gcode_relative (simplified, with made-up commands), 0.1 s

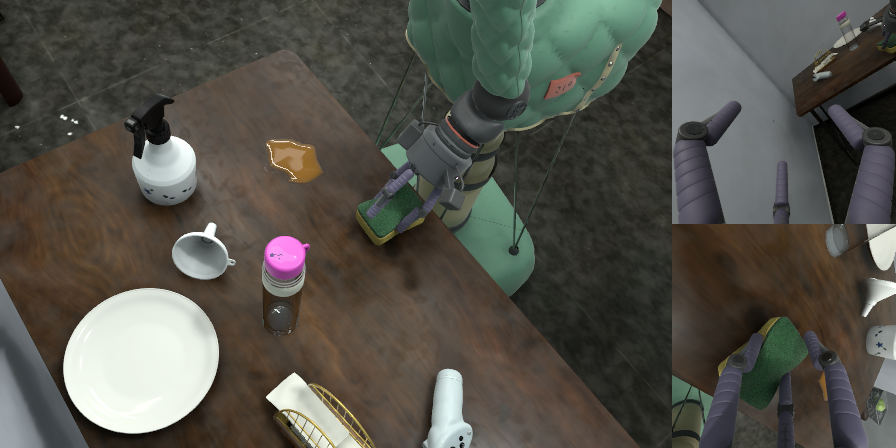R 266 -427 35, 8 -63 -77, 9 -76 64, 55. L 559 106 259, 24 -97 -7, -95 -23 -21, 102. Camera 671 -802 890, -42 30 -86, 43 90 10

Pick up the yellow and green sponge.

T1 G91 G1 X-0.6 Y-0.8 Z3.7 A0.0 B0.0 C0.0 S53.8
